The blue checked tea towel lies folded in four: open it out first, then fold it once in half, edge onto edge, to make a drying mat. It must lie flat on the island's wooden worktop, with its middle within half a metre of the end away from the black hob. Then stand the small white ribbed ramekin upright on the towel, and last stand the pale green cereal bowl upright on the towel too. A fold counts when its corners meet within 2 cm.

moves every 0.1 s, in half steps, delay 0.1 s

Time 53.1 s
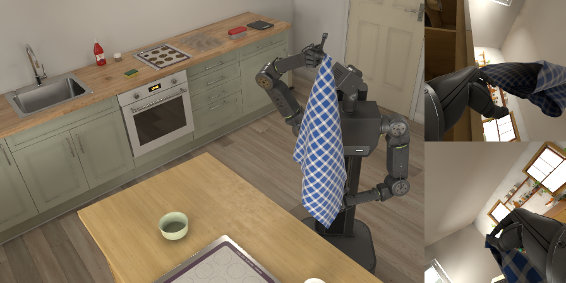C534 R580646582542483411411471464000t513533603i514546604m505538553r492536547l482535543e541703675 L596821597436423491486500599033t513492605i513429605m505464562r492466555l482468550e690844634

L483468476500478500500t500498500i500502500m500499500r500500501l501500500
L475454465500468500500t500491499i500508499r500500499l500500499
L469444455500460500500t500503500i500497500m500500501r500500501l500499500
L463438448500454500500
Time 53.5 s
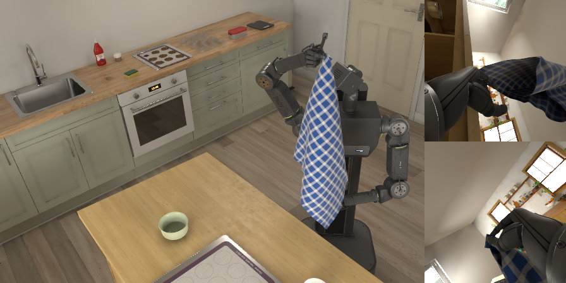C534 R580645582542483411411471464000t513533603i514546604m505538553r492536547l482535543e541703675 L594817593437423485477500597025t513486604i513435605m505463562r492466555l482468550e685843630

R504498502 L464436446500454500500l500500501e411490491
L465438449500456500500e414478470
L471446456502462501500e426474460
L477456466502468501500e439474465
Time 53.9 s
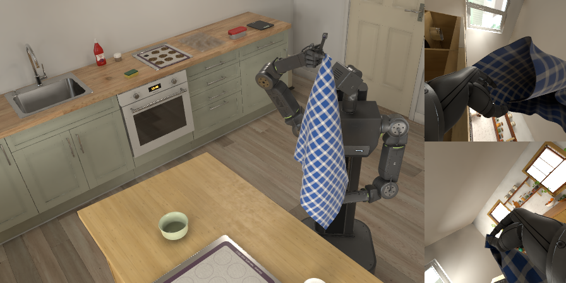C534 R580645582541483411411471464000t513533603i514546604m505538553r492536547l482535543e542703675 L588808584443423471454501589028t513489604i513432605m505463563r492466556l482467550e672842630

L484470478502478501500e458482477
L492482489
L497490496
hold
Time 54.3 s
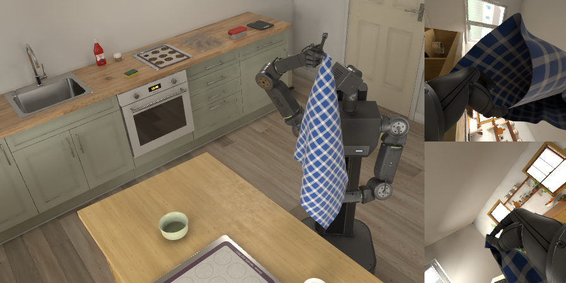C534 R580645582541483411411471464000t513533603i514546604m505538553r492536547l482535543e542703675 L585802579448423463442500581029t513489604i513432605m505463563r492466556l482467550e664839625

hold
hold
hold
hold
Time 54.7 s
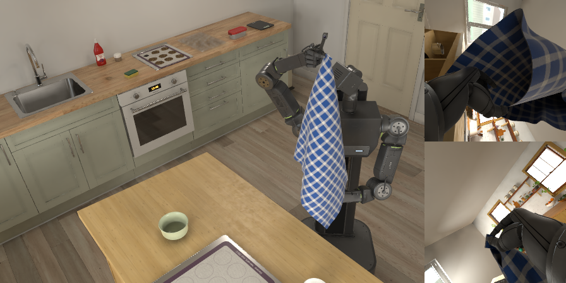C534 R580645582542483411411471464000t513533603i514546604m505538553r492536547l482535543e542703675 L584802579448423462441500581029t513489604i513432605m505463563r492466556l482467550e664839625

hold
hold
hold
hold
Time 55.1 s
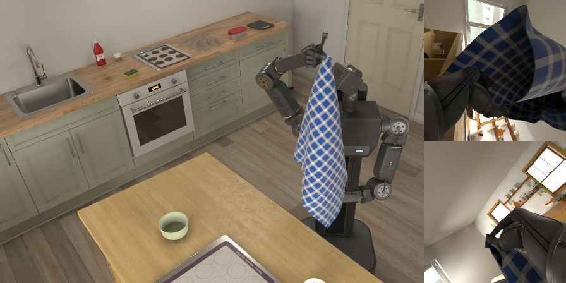C534 R580645582542483411411471464000t513533603i514546604m505538553r492536547l482535543e542703675 L584802579448423462441500581029t513489604i513432605m505463563r492466556l482467550e664839625

hold
L498492504
L493482505e494492486
L487472504e487484473
L481466502e482478464
L477462497e479474462
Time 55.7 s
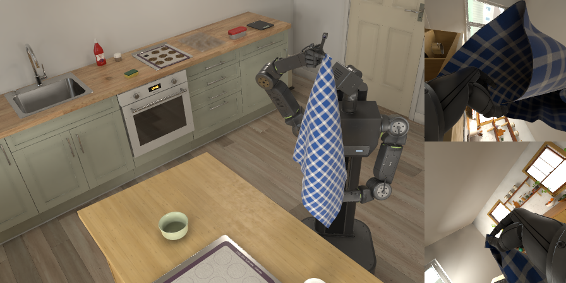C534 R580645582542483411411471464000t513533603i514546604m505538553r492536547l482535543e542703675 L583800579448423462441499581029t513489604i513432605m505463563r492466556l482467550e663838623

L478460491e476476468
L477460488e475478474
L479462485e478478473
L482466487e480480477
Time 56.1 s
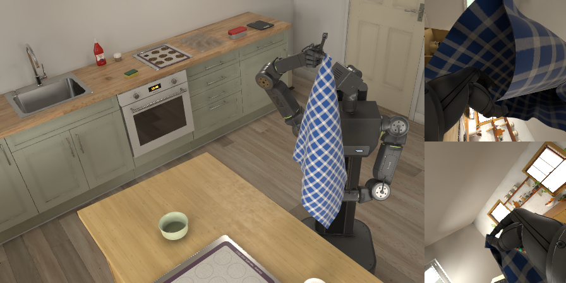C534 R580645582541483411411471464000t513533603i514546604m505538553r492536547l482535543e542703675 L580795578448423462441500581029t513489604i513432605m505463563r492466556l482467550e659834618

L488472489e484484483
L493482492
hold
hold
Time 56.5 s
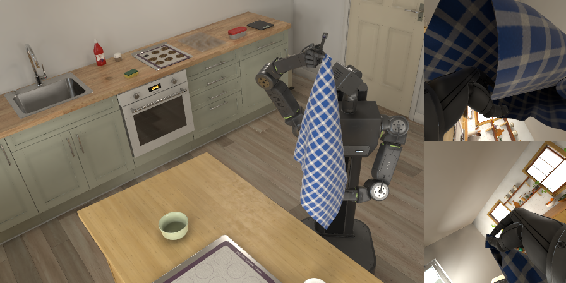C534 R580645582542483411411471464000t513533603i514546604m505538553r492536547l482535543e542703675 L577790576448423462441500581029t513489604i513432605m505463563r492466556l482467550e656831615

Lt500497500i500503500
Lt500495500i500504500m500500499r500500499l500500499
Lt500498500i500502500
Lt500496500i500504500
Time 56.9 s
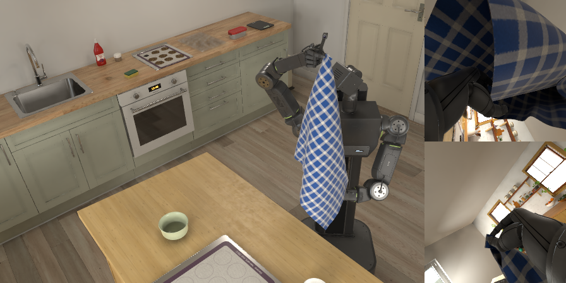C534 R580645582542483411411471464000t513533603i514546604m505538553r492536547l482535543e542703675 L576790575448423462441500581025t513487604i513435605m505463563r492466556l482467550e656831615

Lt500498500i500502500l501500500
Lt500498500i500503500
Lt500493499i501507499m500500499r500500499l500500499
Lt500499500i500501500m500500501r500500501l500500501
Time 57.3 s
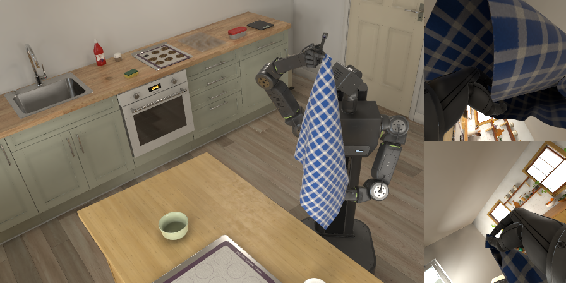C534 R580645582542483411411471464000t513533603i514546604m505538553r492536547l482535543e542703675 L576790575448423462441500581020t513484604i513438605m505463562r492466555l482467550e656831615

Lt500494499i500506499m500500499r500500499l500500499
Lt499502501i499498501m500500501r500500501l500500501
Lt500496500i500503500r500499500l501500500
Lt500500501i500499501r500500501l500500501
Lt500496499i500504499r500500499
Lt500499500i500502500r500501500
Lt500497499i500504499r499500500
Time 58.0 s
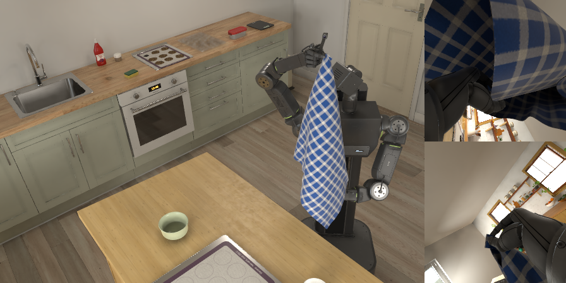C534 R580645582542483411411471464000t513533603i514546604m505538553r492536547l482535543e542703675 L576790575448423462441500581012t513478604i513443605m505464562r492466555l482467550e656831615

Lt501492498i501508498m500500498r500500499l500500498
Lt500499500i500501500m500499500r500499500l501500500
Lt500496499i500504499m500500499r500500499l501500499
Lt499503501i499497501m500500501r500500501l500500501
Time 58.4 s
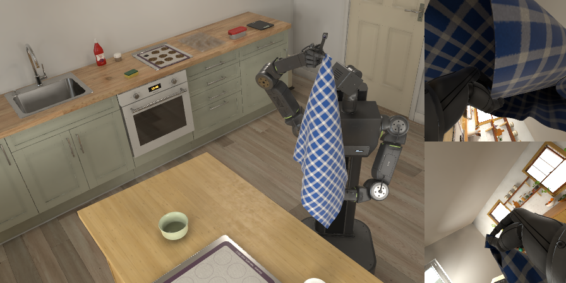C534 R580645582542483411411471464000t513533603i514546604m505538553r492536547l482535543e542703675 L576790575448423462441500581006t513474603i513447604m505463561r492466555l482467550e656831615

Lt500499501i500501501m500500501
Lt500499501
Lt500497501i500503501
Lt500496500i500504500
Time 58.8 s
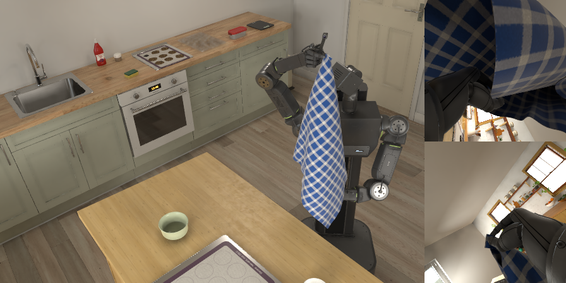C534 R580645582542483411411471464000t513533603i514546604m505538553r492536547l482535543e542703675 L576790575448423462441500581005t513473604i513448605m505463562r492466555l482467550e656831615

Lt499496500i500506500
Lt500495500i501506500
Lt500496500i501506500
Lt500496500i501506499
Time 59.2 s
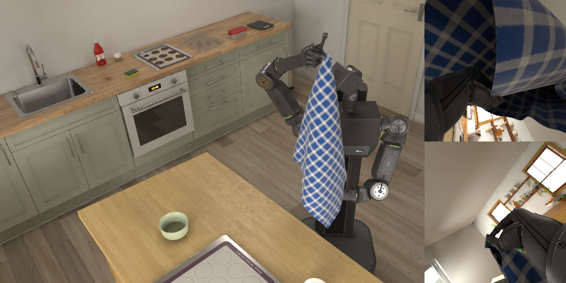C534 R580645582542483411411471464000t513533603i514546604m505538553r492536547l482535543e542703675 L576790575448423462441500581000t513468605i514454606m505463562r492466556l482467550e656831615

Lt500495500i501506498
Lt500494500i501507498
Lt500493499
Lt500493498i500504499
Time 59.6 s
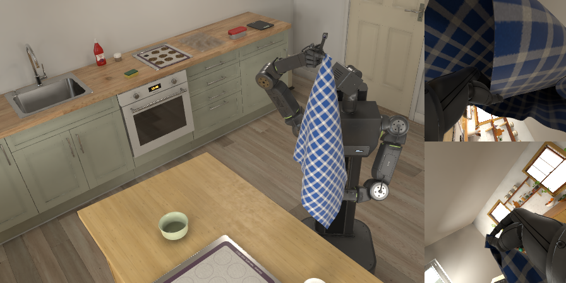C534 R580645582542483411411471464000t513533603i514546604m505538553r492536547l482535543e542703675 L576790575448423462441500581000t513467606i514455606m505463562r492466556l482467550e656831615

Lt501488496i502511496m500500499r500500499l501500499
Lt502482494i503516494m500500497r500500497l501500498
Lt502480492i503518492
Lm500500497l501500498
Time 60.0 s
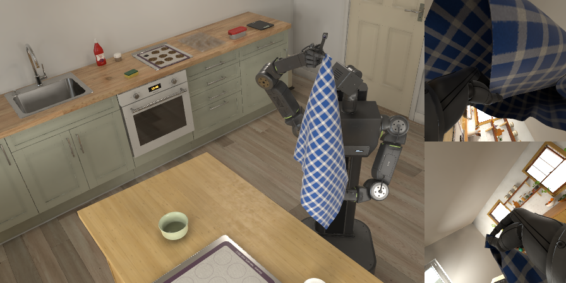C534 R580645582542483411411471464000t513533603i514546604m505538553r492536547l482535543e542703675 L576790575448423462441500581000t512466606i514456606m505463560r492466554l482467549e656831615

Lm500500497r500500498l501500498
Lr500500498
Lm500500497r500500498l500500498
Lr500500498l500500498
Lm500500498r500500498
Lm500500498r500500498l500500498
Lr500499498
Lm500499498l500499499
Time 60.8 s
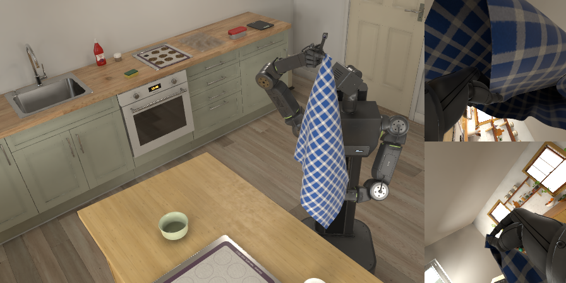C534 R580645582542483411411471464000t513533603i514546604m505538553r492536547l482535543e542703675 L576790575448423462441500581000t513465605i515456606m505463554r492467549l482467544e656831615

hold
Lr500499499
Ll500499499
hold
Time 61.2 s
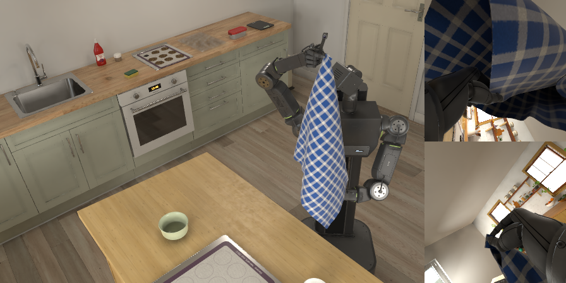C534 R580645582542483411411471464000t513533603i514546604m505538553r492536547l482535543e542703675 L576790575448423462441500581000t513465605i515456606m505462553r492465547l482465543e656831615

L503498504r499499499
R503500499499500502500 L504496511500506500500
R500500496498498504500e487506487 L505494521499514497500
R497502487495496506500e477512479 L508492533499524497500r500499500
R496502482491494509500e470516471 L511490546500532496500
R494504477489492512500e466520469 L511486555500540496500
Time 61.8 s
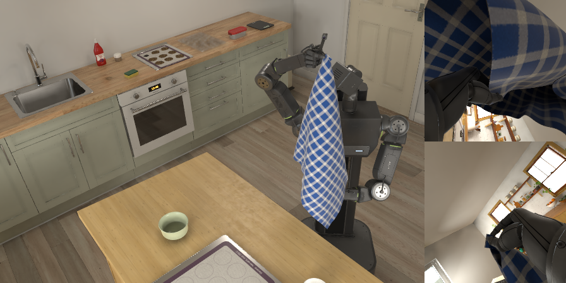C534 R580646582542482411412470464000t513533603i514546604m505538553r492536547l482535543e540703673 L577789578445424465446500584000t513465605i515456606m505462553r491464547l482465543e659832615

R492506476487490513500e464524469 L511484562500546496500
R489506477487492516500e464524469 L515482564500550496500t501482493
R486506475488494514500e467524468 L518482563500550496500
R479504476488500514500e470524467 L524480555499552497500
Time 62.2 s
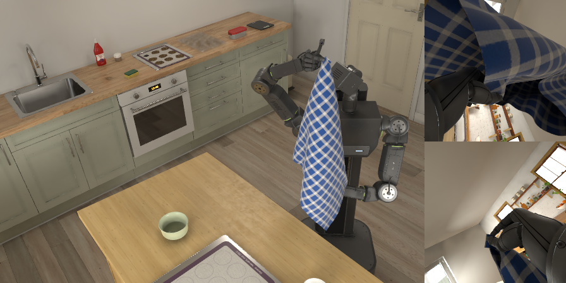C534 R578647578548480414416462462000t513533603i514546604m505538553r492536547l482535543e535707669 L578787587437426478467501594000t513465605i515456606m505462553r491464547l482465543e668834613

R471504477491504513500e471526465 L528480546499552497500
R463502479491510513500e474524471 L535478538499552497500
R458502481494516513500 L540476531500550496500
R453500483494520513500 L544474524498550495500
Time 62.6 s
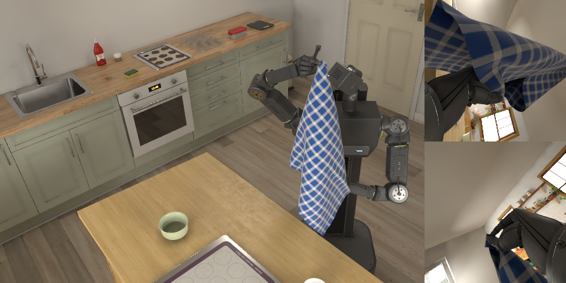C534 R574647573548480415419453465000t513533603i514546604m505538553r492536547l482535543e531710664 L581784595432427496494501600000t513465605i515456606m505462553r491464547l482465543e678833609

R451502486495524511500 L546474519498550495500
R445502497495526511500 L547474508497550492500
R437504509496526512500 L547474495498548490500
R429504529499528511500 L544474480498546486500
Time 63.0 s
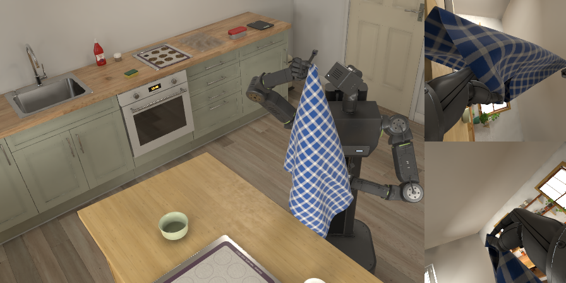C534 R566648571539480410418447476000t513533603i514546604m505538553r492536547l482535543e529712663 L588780599431429515521501598000t513465605i515456606m505462553r491464547l482465543e692827602

R421504545503530513500 L544474466498542481500e592414450
R419506562504530511500 L540472455497538479500
R418508573504528511500 L538470452497532479500
R423512582503524508500 L529466452500526482500
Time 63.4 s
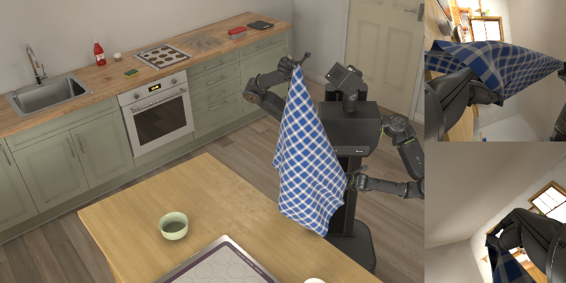C534 R553649576526482405419442489000t513533603i514546604m505538553r492536547l482535543e525716668 L594777595431436533544498590000t513465605i515456606m505462553r491464547l482465543e706815595

R426514588502518505500 L521464454500518487500
R432516595503512504500 L510464458
R436518600 L504462462
R444520597 L499462466498502499500
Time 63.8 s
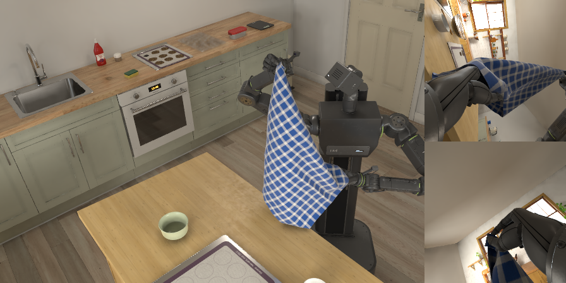C534 R540651589516484403421439497000t513533603i514546604m505538553r492536547l482535543e518724676 L598772588430442541554494584000t513465605i515456606m505462553r491464547l482465543e713806591

R451518592 L498464472
R461516577 L498470477500500500500
R469512561 L500476482
R482506540 L501482489
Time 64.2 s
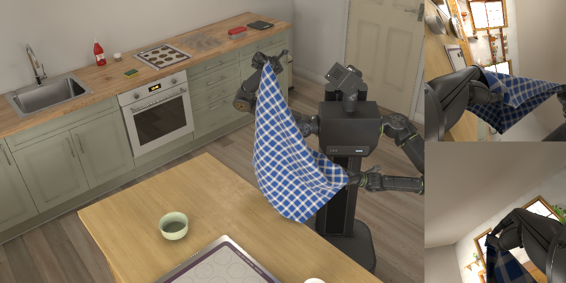C534 R531654603515484402421439498000t513533603i514546604m505538553r492536547l482535543e512734682 L597767583430442542555495583000t513465605i515456606m505462553r491464547l482465543e713802589

R491502522 L503490495
hold
R502498505
hold
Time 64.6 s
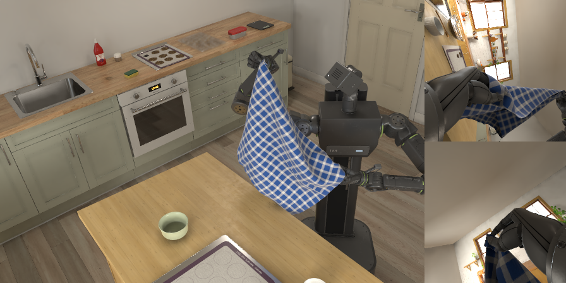C534 R529655608515485402421439498000t513533603i514546604m505538553r492536547l482535543e511738683 L597765581430442542555494583000t513465605i515456606m505462553r491464547l482465543e712801588

hold
hold
hold
hold
